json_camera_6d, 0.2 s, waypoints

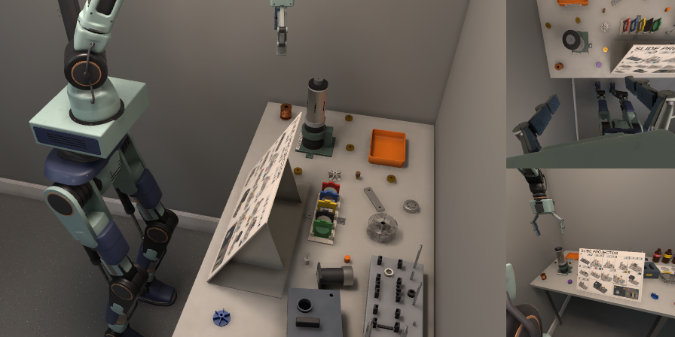R 74 -351 1470, 0 75 66, 1 66 -75, 138. Base. Camera 1109, 0 -75 -66
{"arm": {"position": [0.074, -0.351, 1.470], "rotation": [1.000, -0.012, 0.006, 0.013, 0.663, -0.749], "gripper": 0.138}, "base": [0.000, 0.000, 0.000]}

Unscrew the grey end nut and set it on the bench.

{"arm": {"position": [0.092, -0.360, 1.483], "rotation": [0.992, -0.087, 0.091, 0.126, 0.657, -0.743], "gripper": 0.138}, "base": [0.000, 0.000, 0.000]}
